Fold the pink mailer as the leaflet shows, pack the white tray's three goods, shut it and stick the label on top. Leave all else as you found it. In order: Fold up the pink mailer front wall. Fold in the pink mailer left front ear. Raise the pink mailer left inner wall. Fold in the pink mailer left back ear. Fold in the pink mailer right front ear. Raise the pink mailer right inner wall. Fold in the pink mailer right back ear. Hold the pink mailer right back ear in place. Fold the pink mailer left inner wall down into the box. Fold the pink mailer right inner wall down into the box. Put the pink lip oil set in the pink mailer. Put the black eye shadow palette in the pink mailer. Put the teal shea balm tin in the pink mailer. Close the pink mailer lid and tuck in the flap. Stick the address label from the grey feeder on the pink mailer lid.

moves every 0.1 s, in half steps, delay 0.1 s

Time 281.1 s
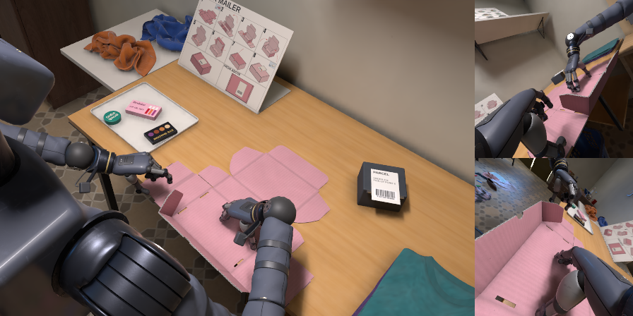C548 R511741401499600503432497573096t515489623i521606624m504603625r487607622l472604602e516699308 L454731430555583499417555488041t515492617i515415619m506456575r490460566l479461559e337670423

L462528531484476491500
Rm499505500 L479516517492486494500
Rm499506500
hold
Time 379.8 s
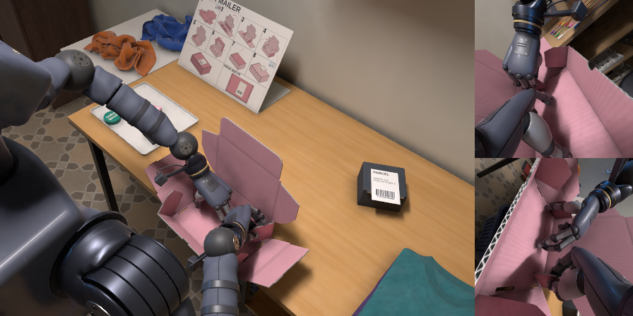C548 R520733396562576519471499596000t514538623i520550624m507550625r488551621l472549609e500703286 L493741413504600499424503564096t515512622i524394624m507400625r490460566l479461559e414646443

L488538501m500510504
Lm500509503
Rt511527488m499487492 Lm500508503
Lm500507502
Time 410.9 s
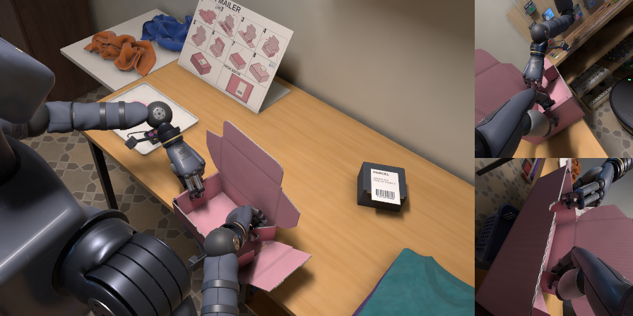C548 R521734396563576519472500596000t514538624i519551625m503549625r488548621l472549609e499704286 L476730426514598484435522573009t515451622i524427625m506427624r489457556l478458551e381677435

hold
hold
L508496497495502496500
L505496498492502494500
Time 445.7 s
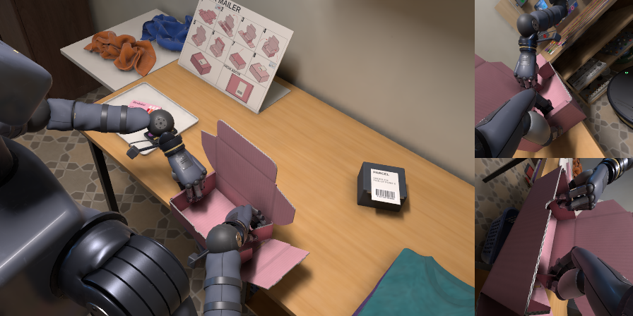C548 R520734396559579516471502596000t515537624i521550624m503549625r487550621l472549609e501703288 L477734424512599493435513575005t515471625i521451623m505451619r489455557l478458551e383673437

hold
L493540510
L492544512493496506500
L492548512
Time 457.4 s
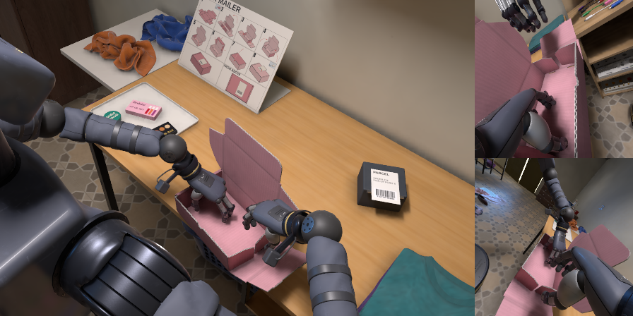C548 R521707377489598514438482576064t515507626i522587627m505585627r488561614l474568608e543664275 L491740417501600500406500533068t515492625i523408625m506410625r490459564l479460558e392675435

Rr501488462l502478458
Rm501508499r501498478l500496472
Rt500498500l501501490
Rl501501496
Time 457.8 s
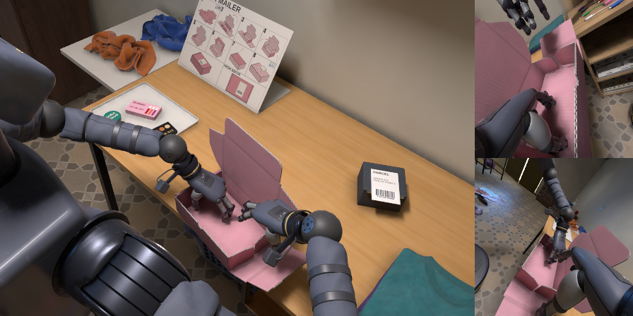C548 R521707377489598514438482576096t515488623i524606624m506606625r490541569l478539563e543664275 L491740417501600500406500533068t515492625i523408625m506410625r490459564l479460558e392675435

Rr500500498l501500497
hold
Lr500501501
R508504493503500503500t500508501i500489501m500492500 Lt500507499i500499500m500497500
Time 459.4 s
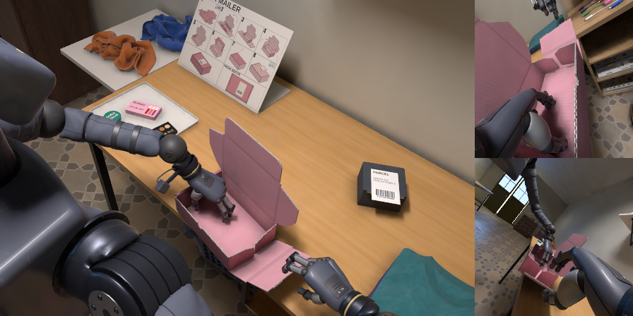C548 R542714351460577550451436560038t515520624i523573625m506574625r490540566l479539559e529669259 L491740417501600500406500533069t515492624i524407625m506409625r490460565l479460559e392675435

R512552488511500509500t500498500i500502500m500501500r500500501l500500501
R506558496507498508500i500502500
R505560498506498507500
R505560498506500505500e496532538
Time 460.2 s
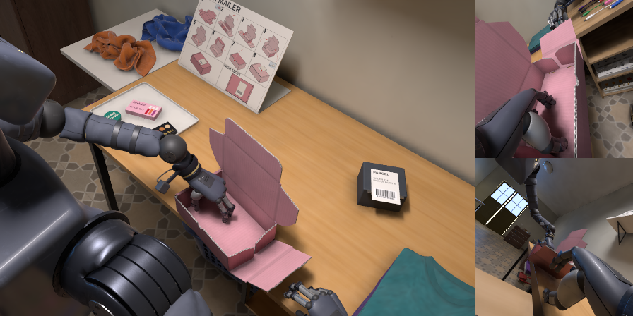C548 R542736352453567558457426552042t515519624i524575625m506575625r490540566l478539559e524685272 L491740417500600500406500533069t515492624i524407625m506410625r490460565l479460559e392675435

R462474551
R466458546
R468450543498500499500e504486477
R467448544496500498500e507482479
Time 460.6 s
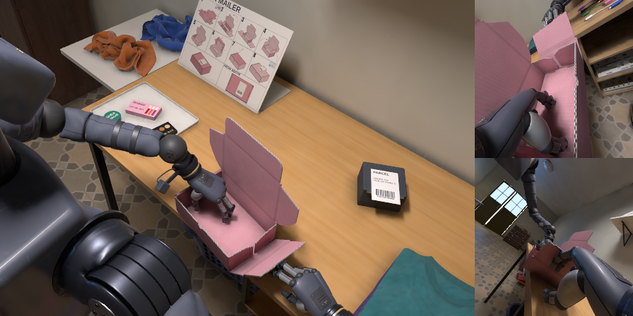C548 R534728362453567557457426552042t515519624i524575625m506575625r490540566l478539559e523684270 L491740417501600500406500533069t515492624i524407625m506409625r490460565l479460559e392675435

R464452545495502498500
R462460551494502495500
R458468555493500492500
R456478559487500490500m500500501
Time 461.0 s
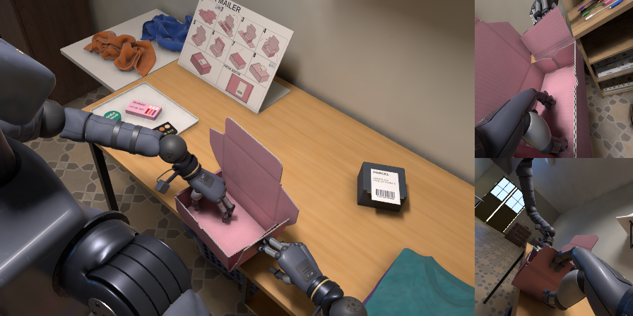C548 R525719372456572554454430555041t515519624i524575625m506575625r490540566l478539559e525682269 L491740417501600500406500533069t515492624i524407625m506409625r490460565l479460559e392675435

R457486557481500485500
R463496549476500480500m500501501e541472521
R469506541472500479500
R476514533472500479500
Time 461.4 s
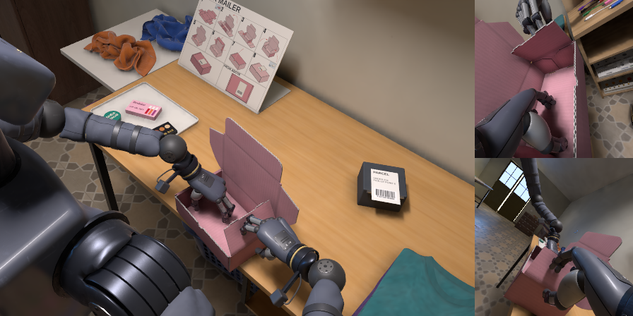C548 R517718382467585540446448566040t515519624i523573625m506574625r490540566l478539559e533677273 L491740417501600500406500533069t515492624i524407625m506409625r490460565l479460559e392675435

R481520529473500477500i501503501
R486526522473500477500m501503501
R488528517472500479500
R492530512470502478500i500502500
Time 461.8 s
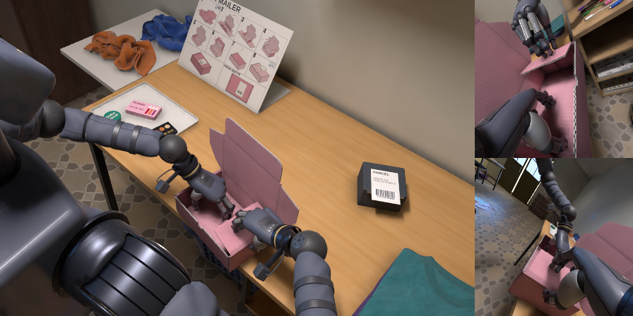C548 R514723385482596522439472574042t515519624i524576626m507574625r490540566l478539559e539674281 L491740417501600500406500533069t515492625i524407625m506409625r490460565l479460559e392675435

R493532510471500476500i499500500
R496532509471500476500
R496532509470500478500i500499500m500502500
R499524508477500483500
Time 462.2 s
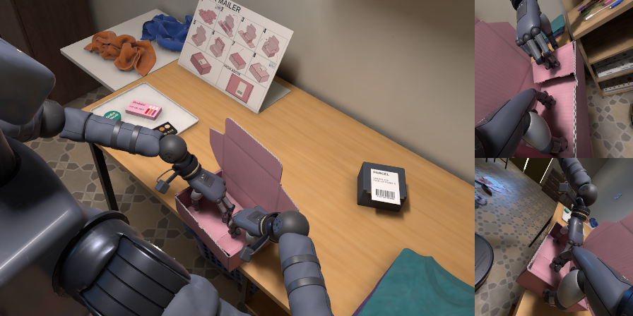C548 R513730386499600501436499577043t515519624i523576626m507577626r490540566l478539559e540676291 L491740417501600500406500533069t515492625i524407625m506409625r490460565l479460559e392675435

R502512505489500491500m499500500
hold
R502504501m499498500
hold
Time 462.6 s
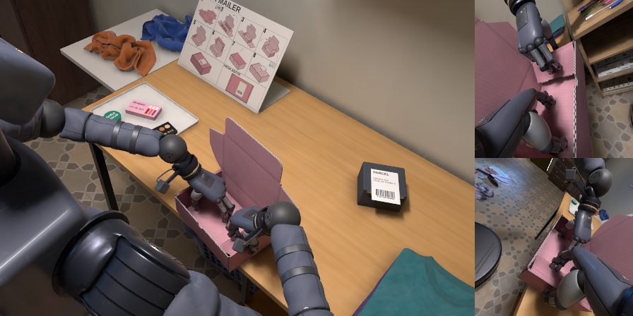C548 R513731386503600496437505577043t515518624i524575626m506578626r490540566l478539559e540677294 L491740417501600500406500533069t515492625i524407625m506409625r490460565l479460559e392675435

R502504501501500498500t500507501i500499500m500499500
R502506501500500496500t500511501
R503508499499500493500t500511500
R501508498500500491500t501505498i499494499m500495498r500500499
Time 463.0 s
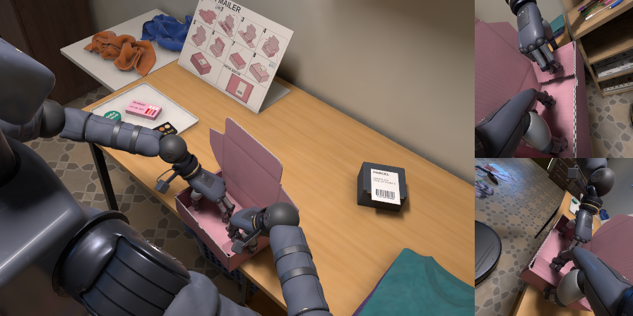C548 R514731386507600496437507577038t515523625i524575626m506578626r490540566l478539559e540677294 L491740417501600500406500533069t515492625i524407625m506409625r490460565l479460559e392675435

R501510498500500491500t501504498i499493499m500494498r500500498l501500499
R500510500499498493500t501507498i499489499m500491498r500500497l501500498
R502508501499498493500t501508499r500500497
R503508499500500491500t501508499i500493499l500501498
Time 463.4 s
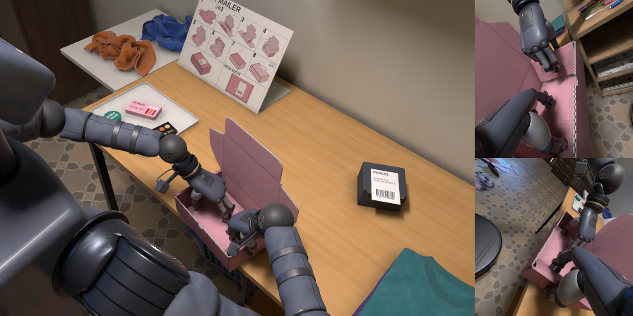C548 R514733385513599496437511577029t515526624i524570626m506570624r490540564l479539558e540677293 L491740417500600500406500533069t515492625i524407625m506409625r490460565l479460559e392675435

R501508498500500491500t501509498i500494499r500501498
R501508498499500493500t501510498i499493499m500497500l500501498
R501508498499498493500t501510498i499492499m500496500r500501498
R500508500499498493500t501510497i499492498m500496499
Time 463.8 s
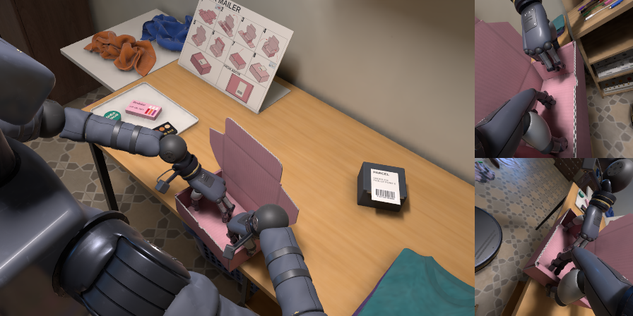C548 R515734384518598496438515577023t515530623i524568625m506567624r490541562l479540556e540677293 L491740417501600500406500533069t515492625i524407625m506409625r490460565l479460559e392675435

R500508500501500494500t501512497i499492498m500495499
Rt501513497i499491498m500495499
Rt502514496i499491498m500495499r500500499l500500499
Rt502515495m500494498
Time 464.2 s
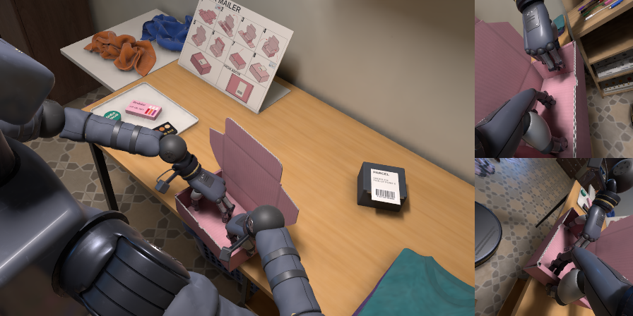C548 R514734384522598497438517577020t515531623i523566625m506566624r490541561l478540555e539678293 L491740417501600500406500533069t515492625i524407625m506409625r490460565l479460559e392675435

Rt502516495i499490497
Rt500507501i498491499m498490498
Ri498489498m498488496
Rt500508501
Rt501510499i499492498m499492496
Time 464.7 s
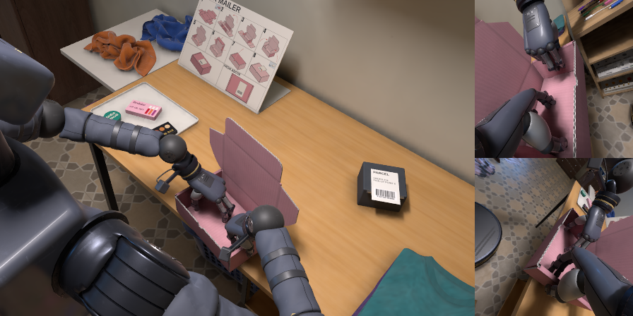C548 R514734384522598497438516577019t514529626i522563626m504562624r490541560l478540554e539678293 L491740417501600500406500533069t515492625i524407625m506409625r490460565l479460559e392675435

Rt501511499m500493497
Rm500494498
hold
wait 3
R504506500503500503500
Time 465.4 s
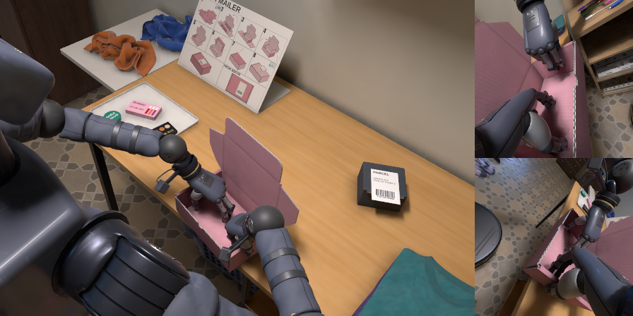C548 R514734384521598497438516577019t514529627i522563626m504562624r490541560l478540554e539678293 L491740417501600500406500533069t515492625i524407625m506409625r490460565l479460559e392675435

R505506498509500509500
R508504497512500512500
R508502497514500513500
R505502498515500511500
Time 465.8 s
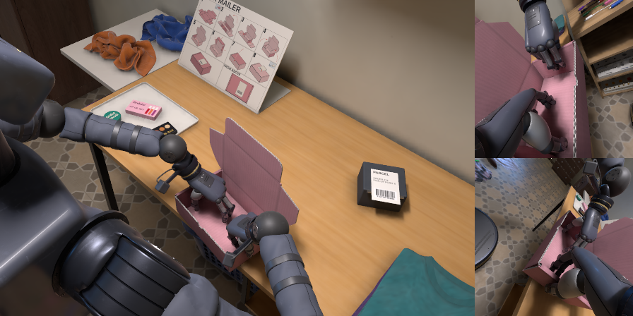C548 R514734384515599504437506577018t514530627i522563626m504562624r490541560l478540554e540676288 L491740417501600500406500533069t515492625i524407625m506409625r490460565l479460559e392675435

R505502498515500511500
R505500498514500513500
R504500500514500513500i499492498m500493497
R504500500512500512500m500491497
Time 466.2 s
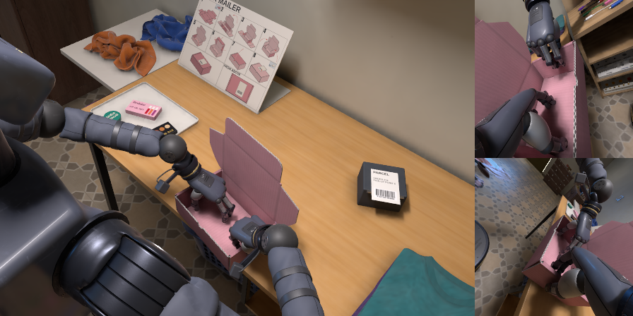C548 R514734384507599513437494577017t513531627i522563626m504562624r490541560l478540554e540674284 L491740417501600500406500533069t515492625i524407625m506409625r490460565l479460559e392675435

R506500501509500513500
R505500502505500513500i499492498
R505500502501500512500m500491496
R505500502500500509500
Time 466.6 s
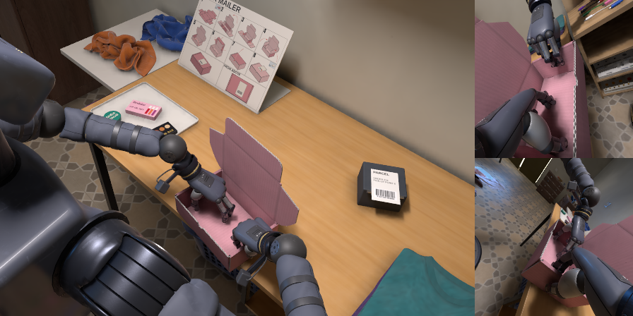C548 R515733383497598520438483576016t513531627i521562626m503561625r490541560l478540554e540673281 L491740417501600500406500533069t515492625i524407625m506409625r490460565l479460559e392675435

R505500502499498506500
hold
hold
R503502503493502492500t503517496i502496499m503496499r500499506l501499505
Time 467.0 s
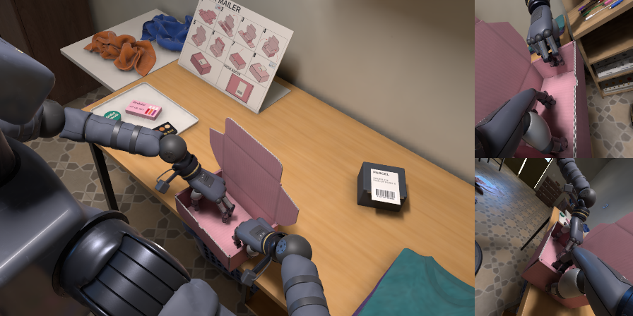C548 R515733383493598520437481576016t513531627i521562626m502561625r490541560l478540554e540673281 L491740417501600500406500533069t515492625i524407625m506409625r490460565l479460559e392675435

R500504504488502483500t504530489i501489496m504493497r500499504l501499503
R500504504487500481500t506542481i499482493m503487494r499500500l501500500
R498506505487500481500t506545478i497479491m501483491r500500497
R496506505485500480500t505543479i497478491
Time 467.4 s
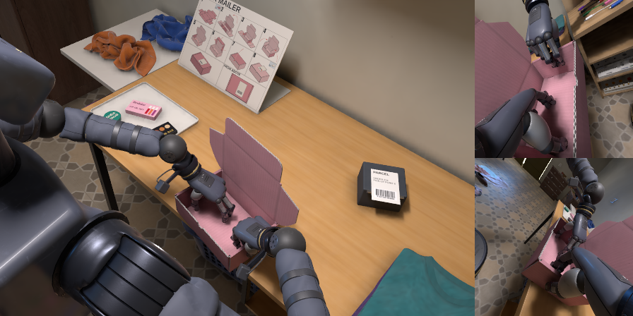C548 R515733384505599512436494577014t515533626i524563626m506562625r490540563l479540556e541673285 L491740417501600500406500533069t515492625i524407625m506409625r490460565l479460559e392675435

R498508504484502482500r500500497l500500498
R499508502490502489500t505544478i497480492l500500498
R501508498494500495500
Rt505546477m499485493r500501497l500501498
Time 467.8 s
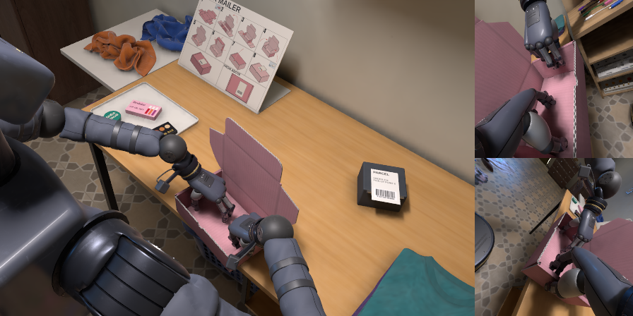C548 R515733384514599505437505578015t515532627i524561625m506561624r490540560l479540554e540675288 L491740417501600500406500533069t515492625i524407625m506409625r490460565l479460559e392675435

R503508499
R503508497502500501500
R503506497506500505500i497481493r500501499l500501499
R504506495507498508500
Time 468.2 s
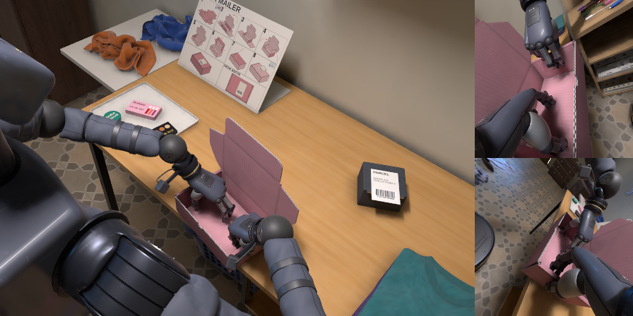C548 R515733384513599508437502578014t515532627i524561625m506562624r490541557l478541552e540674286 L491740417501600500406500533069t515492625i524407625m506409625r490460565l479460559e392675435

R503504497507498508500
R503504497507500508500t506544478r499501499l500500499
R503504497508500506500
R503504497510500507500
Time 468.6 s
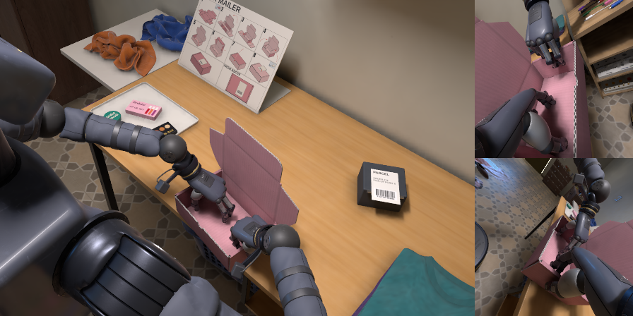C548 R515733384507599514437494577014t515533626i525562626m506562624r490542557l478542551e541673284 L491740417501600500406500533069t515492625i524407625m506409625r490460565l479460559e392675435

R503502497509500509500i496479491m499483492
R503502497509500509500
R503502499509500509500
R503500499509500509500
